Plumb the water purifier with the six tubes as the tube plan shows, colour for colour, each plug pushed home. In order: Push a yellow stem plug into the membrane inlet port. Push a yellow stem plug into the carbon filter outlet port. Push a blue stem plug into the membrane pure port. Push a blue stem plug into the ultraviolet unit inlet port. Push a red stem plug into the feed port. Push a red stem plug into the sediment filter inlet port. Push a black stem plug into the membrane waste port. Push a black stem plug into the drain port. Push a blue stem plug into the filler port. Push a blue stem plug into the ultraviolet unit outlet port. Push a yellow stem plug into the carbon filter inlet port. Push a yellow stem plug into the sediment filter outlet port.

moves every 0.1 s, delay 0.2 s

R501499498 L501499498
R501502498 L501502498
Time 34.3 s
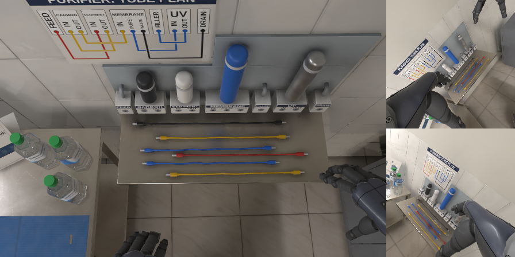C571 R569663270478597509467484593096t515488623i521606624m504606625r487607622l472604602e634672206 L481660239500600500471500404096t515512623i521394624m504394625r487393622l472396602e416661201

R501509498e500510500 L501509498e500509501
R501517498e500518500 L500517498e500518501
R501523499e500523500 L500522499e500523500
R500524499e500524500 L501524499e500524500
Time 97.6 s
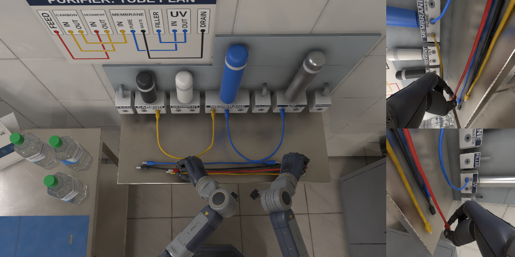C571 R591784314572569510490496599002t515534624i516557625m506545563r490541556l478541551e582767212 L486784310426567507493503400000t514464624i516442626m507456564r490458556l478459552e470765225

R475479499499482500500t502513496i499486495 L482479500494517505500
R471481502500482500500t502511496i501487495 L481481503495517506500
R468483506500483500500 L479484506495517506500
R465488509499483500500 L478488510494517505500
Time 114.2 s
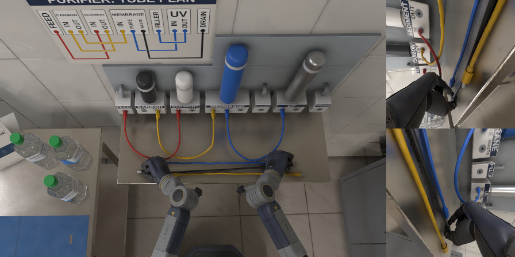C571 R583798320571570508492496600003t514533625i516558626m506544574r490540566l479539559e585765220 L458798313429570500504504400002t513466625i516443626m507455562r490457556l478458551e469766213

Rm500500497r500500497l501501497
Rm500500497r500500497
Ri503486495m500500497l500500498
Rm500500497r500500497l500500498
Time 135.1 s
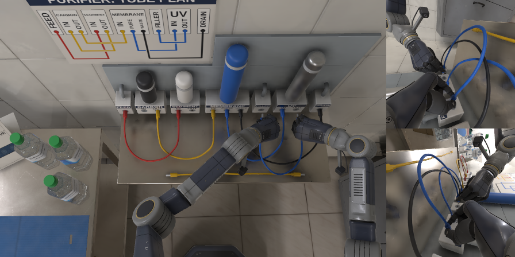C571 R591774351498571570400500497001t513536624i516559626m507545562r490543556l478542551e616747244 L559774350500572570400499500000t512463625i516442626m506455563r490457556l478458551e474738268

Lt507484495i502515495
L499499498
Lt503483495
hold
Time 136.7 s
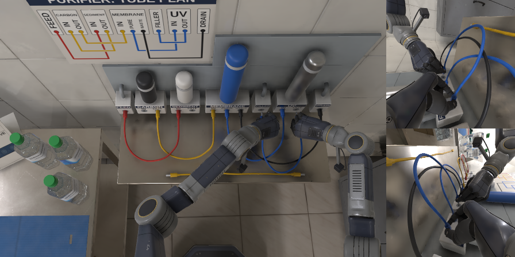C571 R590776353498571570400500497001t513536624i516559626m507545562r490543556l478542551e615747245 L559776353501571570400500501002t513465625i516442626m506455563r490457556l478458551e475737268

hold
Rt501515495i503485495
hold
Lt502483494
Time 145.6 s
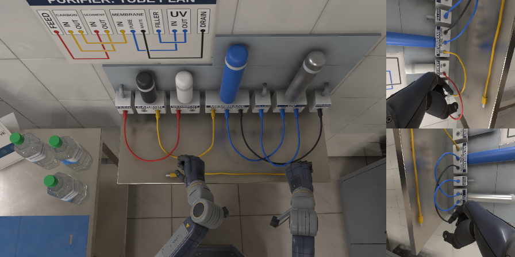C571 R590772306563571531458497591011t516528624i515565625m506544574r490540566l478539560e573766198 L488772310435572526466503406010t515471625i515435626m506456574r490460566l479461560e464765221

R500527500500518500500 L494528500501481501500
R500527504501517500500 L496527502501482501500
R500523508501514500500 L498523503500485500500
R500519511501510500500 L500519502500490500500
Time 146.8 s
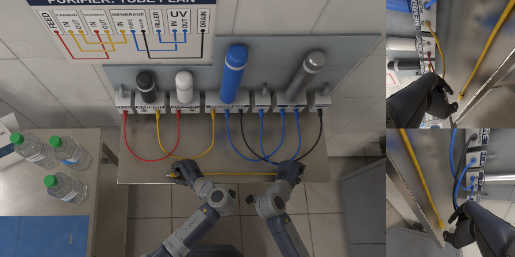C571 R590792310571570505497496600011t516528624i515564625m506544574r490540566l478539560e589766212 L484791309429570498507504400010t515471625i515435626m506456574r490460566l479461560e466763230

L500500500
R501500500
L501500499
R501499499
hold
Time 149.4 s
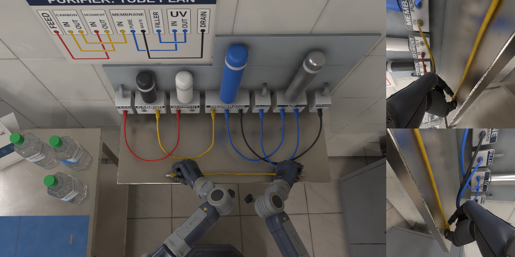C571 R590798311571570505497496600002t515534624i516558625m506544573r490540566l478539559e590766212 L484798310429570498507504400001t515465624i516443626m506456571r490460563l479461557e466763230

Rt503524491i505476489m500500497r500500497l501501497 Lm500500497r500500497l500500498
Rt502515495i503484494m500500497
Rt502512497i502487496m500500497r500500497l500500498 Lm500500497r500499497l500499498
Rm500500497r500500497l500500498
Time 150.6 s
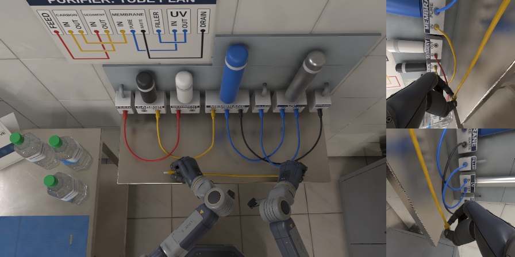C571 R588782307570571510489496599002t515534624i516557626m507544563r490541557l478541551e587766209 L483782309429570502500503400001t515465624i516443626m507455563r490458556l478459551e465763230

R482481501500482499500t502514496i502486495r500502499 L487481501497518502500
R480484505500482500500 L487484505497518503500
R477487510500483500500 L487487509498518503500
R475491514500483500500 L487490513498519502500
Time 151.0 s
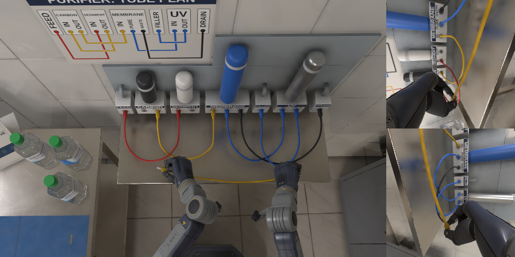C571 R581773308566570527464497593002t514534625i517557626m507545562r490543556l478542551e577766202 L478773310430569518473499404001t515465624i516443626m507455562r490458556l478459551e464765219

R473494517499482500500 L487494515498519502500
R471497518499482500500t502515495i502484494e539493536 L487497516498518502500
R470498519500483500500t502518493i502481492 L487498516498518502500
R468499519500483500500t503521492i503479491 L487499516497519502500
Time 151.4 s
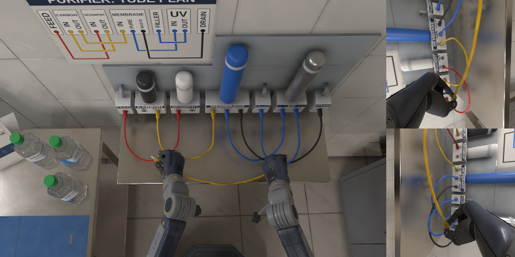C571 R569769315557570543441498581002t515534625i517557626m507545562r490543556l478542551e590766211 L472769317435567535448494415001t515465624i516443626m507455562r490458556l478459551e464766214

R466499519499482501500t503524491i504476490 L488499516497519502500
R463499519499482501500t504526490i505474488 L488500517498518502500
R462499519500482500500t504529488i506471486 L487500517498518502500e472490515
R460500519500482500500 L487500517497519502500
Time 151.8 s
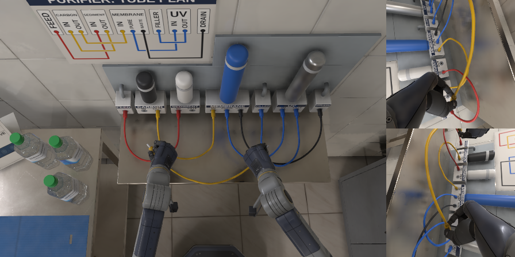C571 R556769323545571554424499565002t514534624i516557626m507545562r490543556l478542551e601761227 L468769324443567548429489430001t515465624i516443626m507455562r490458556l478459551e458764217

R458500520500482501500 L488500517497519502500
R456500520500482501500 L489500517497518501500
R455500519500483501500 L489500517497518501500
R454502519499483500500 L490501518498518502500
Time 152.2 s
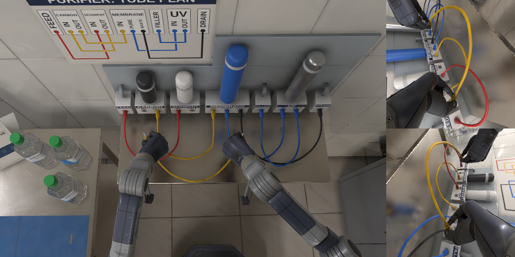C571 R537769332530571564409500542001t514535624i516557626m507545562r490543556l478542551e604754244 L463769333456567559413484453001t515465624i516443626m507455562r490458556l478459551e446759224

R454504519499482500500e486472538 L491503518498518502500
R455505519500483501500e483471535 L493505517497518501500
R457506519500484501500e477473530 L495506517498517501500
R465507516500486501500e476478523 L497506515499514501500
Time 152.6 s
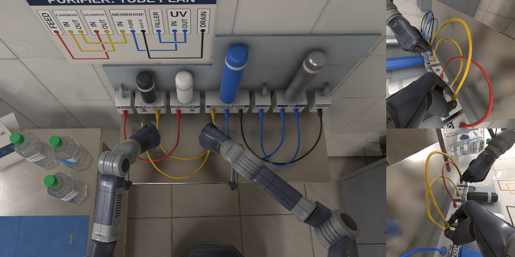C571 R514771343510572568401501514001t514534624i516557626m507545562r490543556l478542551e599743260 L458771342473569567404480482001t515465624i516443626m507455562r490458556l478459551e436751233

R475508514500490501500e479483516 L498506513499510501500t505472488r500499499
R488508511 L500506511499505501500
R498506509 L501506509
R502503504t504526489i505475488 L502503504
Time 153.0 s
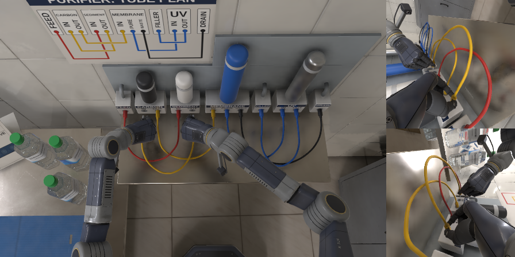C571 R499774350498573569400500497001t514534624i516557626m507545562r490543556l478542551e589733271 L457774349485571569402478501001t515465624i516443626m507455562r490458556l478459551e432744242

R502501500501499500500t503517494i503483493 L502500500
R501500498t502514496i502486495
hold
hold
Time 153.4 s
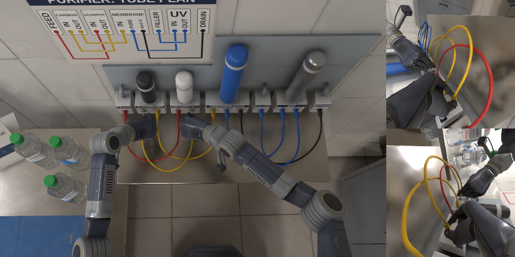C571 R498776352497572569400500496002t514534624i516557626m507545562r490543556l478542551e587732272 L457776352485571569402478501001t515465624i516443626m507455562r490457556l478459551e433743244

hold
hold
R502499498
L502498498
hold
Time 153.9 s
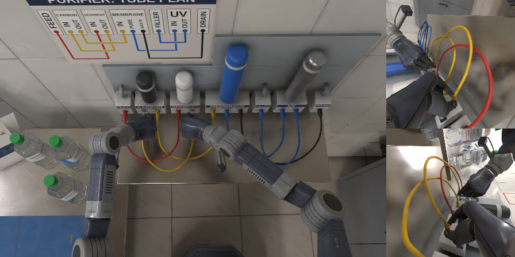C571 R498776352497572569400500496002t514534625i516557626m507545562r490543556l478542551e587732272 L457776352485571569402478501001t515465624i516443626m507455562r490457556l478459551e433743244

L501499499
hold
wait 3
R501499501 L501498501
R501499503 L502498504
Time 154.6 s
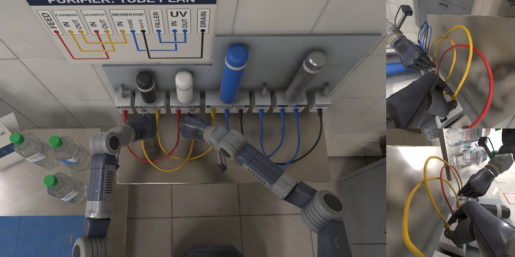C571 R499776352497572569400500496002t514534625i516557626m507545562r490543556l478542551e587732272 L457776352485571569402478501001t515465624i516443626m507455562r490457556l478459551e433743244

R501499505 L502498505
R501500505 L501499505
R501499504499502500500 L501499504
R501498503498503501500 L501499504501499500500
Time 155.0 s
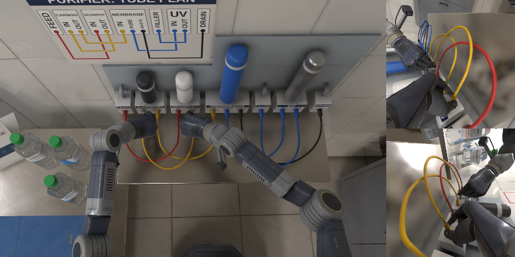C571 R499776354497572569400500496002t514534625i516557626m507545562r490543556l478542551e586731272 L457775354485571569402478501001t515465624i516443626m507455562r490457556l478459551e433742246

R501497503497503500500 L501499503501498500500
R501498504497503500500 L501499503501498500500
Rt502517494i503483493
Rt503520493i504480492
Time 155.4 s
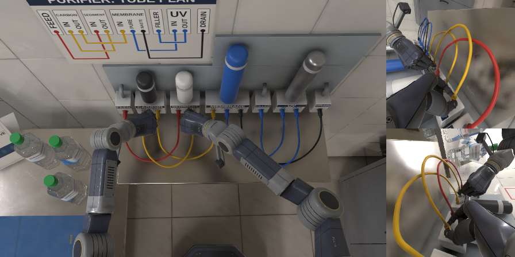C571 R499775356500575567400500500002t514534625i516557626m507545562r490543556l478542551e584730273 L457775355484570569402478499001t515465624i516443626m507455562r490457556l478459551e434741247

R502499502t503523491i504478490 L500499502
Rt503526490i503476489
Rt503528488i500473486
Rt504529488i503472486
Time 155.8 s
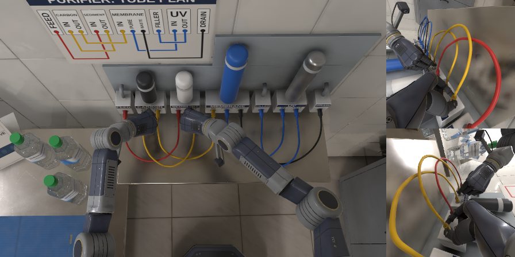C571 R499775357501575566400500501001t515535625i520557626m507545562r490543556l478542551e583729274 L457775356484570569402478499001t516465624i516443626m507455562r490457556l478459551e434741248

R501500502t506534483i505467481 L500499503t505466483i507533482
R502500506t506536482i506466480 L500499507t505465482i507534481
R502499510 L500498509501499501500t505464482
R502499512i507466480 L499498511
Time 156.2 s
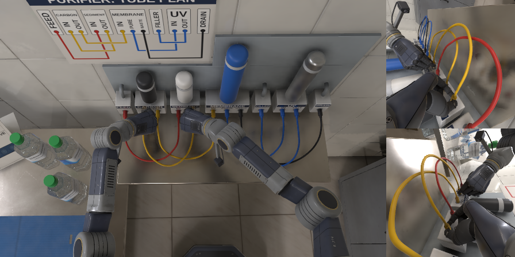C571 R499775357500575566400500501001t514535624i516557626m507545562r490543556l478542551e582729274 L457776356484570569402479499001t516465624i516443626m507455562r490457556l478459551e434741248

R503499513 L498499513i507535480
R504500514 L497499514
R504500512 L497499511
hold
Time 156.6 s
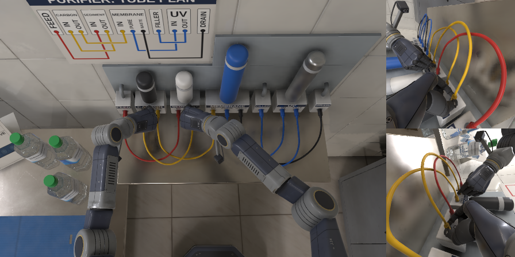C571 R498775359500576565400500500001t515535624i516557626m507545562r490543556l478542551e579728275 L457775358483571569402478499001t517464624i516443626m507455562r490457556l478459551e435739251

hold
hold
R504500505 L499499505
R502500501t503528488i505473487 L500499501t502473488i505528486
R501500499t501510497i501490497 L500499499t500490497i501510497
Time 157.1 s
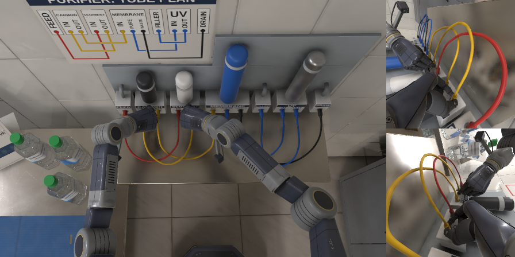C571 R498775359500576565400500500001t516535624i516556625m507545562r490543556l478542551e579728275 L457775359483571569402478499001t518464624i516443626m507455562r490457556l478459551e435739252

R501499497t501499500i500501500 L501499497t500501500i500499500
R501499497t501498500i500502500 Lt501502500i500498500
Rt501497500i500503500 Lt501502500i500497500
Rt501496500i500503500 Lt501503500i500496500
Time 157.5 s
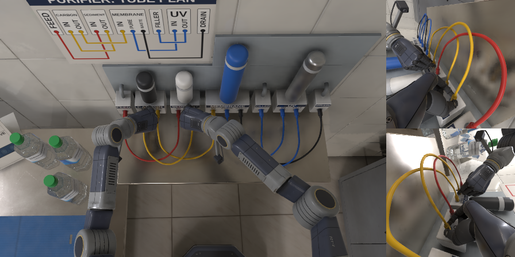C571 R498775359500575566400500501003t515533625i516558626m507545562r490543556l478542551e581728274 L457775358483570569403478498003t517466624i516442626m507455562r490457556l478459551e435740249

R502498498t500495499i499506499m500499505r500498504l500498504 L501498498t499505500i499494500m500501505r500500503l500501502
R502493497t499497500m500499504l500499503 L501494497t498504500i499496500m500501504r500501504l500502505
R502487494t499499500i499503500m500499508r500498507l501498506e506494503 L501487494t498502500m500501508r500502507l500501504
R505478485t500501500m500500505 L501478486m500500504r500501504
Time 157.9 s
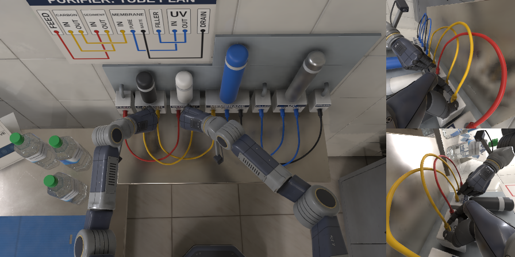C571 R498775359501575566400500501009t516529625i516561626m507545563r490543556l478541551e581729274 L457775358483570569403478498009t517470624i516437626m507455563r490457556l478459551e435741249

R511471475t500501500m500500503r500500503l500500503 L501472477r500499504l501500502e488499488
R517473465t500501500m500500502r500500502l500500502 L503473467m500500502r500500502
R521478460m499500502r500500502l500500502 L503477460r500500502
R523481458r500500502 L503481458m500500502l500500502
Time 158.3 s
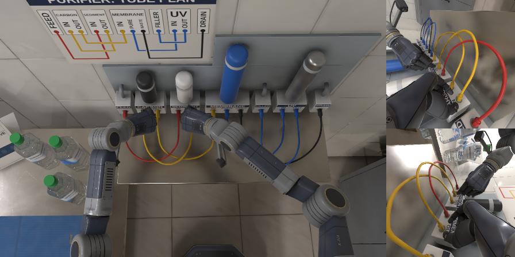C571 R501767353500575566400500501011t515528624i515565626m507544570r490541563l479539557e589727274 L457767353483570570403478498011t516472624i515435626m507456570r490459562l478460556e431741245

R523482458m500500502r500500502 L503481458m499500502r500500502
R522483459m500500502 L503482458m499500502
R521483461m500500502r500499501e524505485 L503483460m500500502r500501501l500500501
R518487468 L502486468m500500502
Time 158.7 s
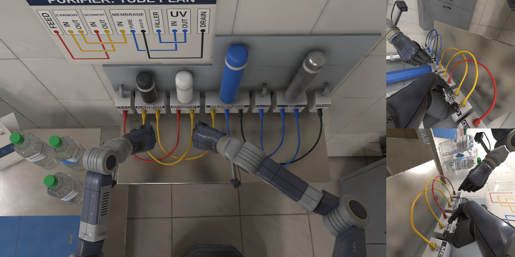C571 R509759338500575567400499501010t515529624i515565626m506544572r490541565l478539559e603733267 L458759337482569570403478498011t516472624i515435626m507456571r490459564l478460558e429746233

R513491477 L501490477
R506496488 L501496488l501501501
R502499496 L501499497
hold
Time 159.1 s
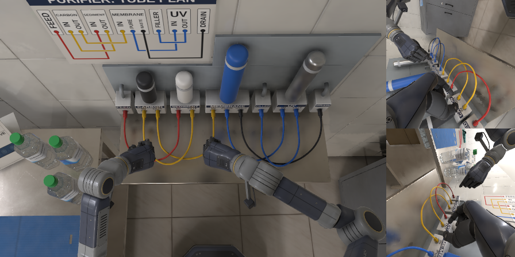C571 R517752322500575567400499501010t515529624i515565626m506543574r490540566l478539559e611735261 L459752321482569570403478498011t516472624i515435626m506456574r490460566l478460559e429749225

hold
hold
hold
hold
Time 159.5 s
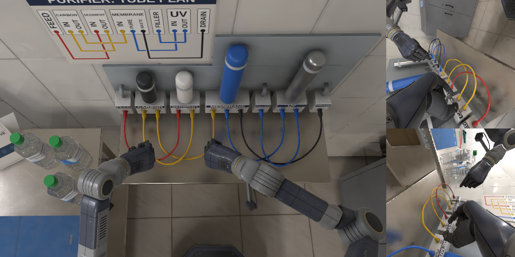C571 R518752321500575566400500501010t515529624i515565626m506543574r490540566l478539559e612735261 L459752321483570569403478498011t516472624i515435626m506456574r490460566l479461560e429749225

hold
hold
hold
hold
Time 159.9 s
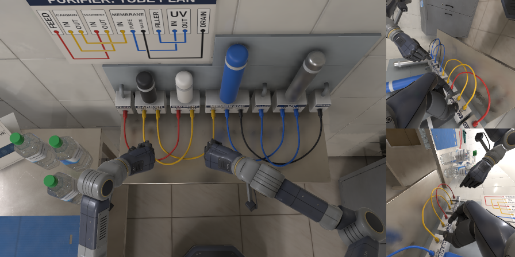C571 R518752321500575566400500501010t515529624i515565626m506543574r490540566l478539559e611735261 L459752320483570570403478498011t516472624i515435626m506456574r490460566l479461560e429749225

hold
hold
hold
hold
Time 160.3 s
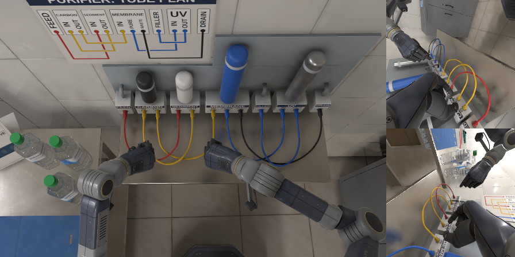C571 R518752321500575566400500501010t515529624i515565626m506543574r490540566l478539559e611735261 L459752320483570570403478498011t516472624i515435626m506456574r490460566l479461560e429749225

hold
hold
hold
hold
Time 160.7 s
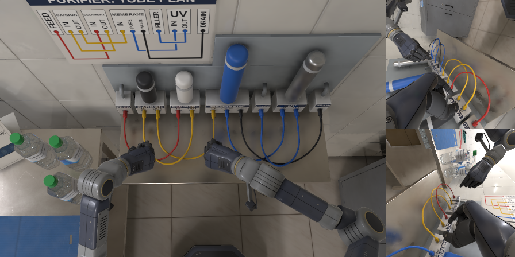C571 R518752321500575566400500501010t515529624i515565626m506543574r490540566l478539559e611735261 L459752320483570570403478498011t516472624i515435626m506456574r490460566l479461560e429749225

done
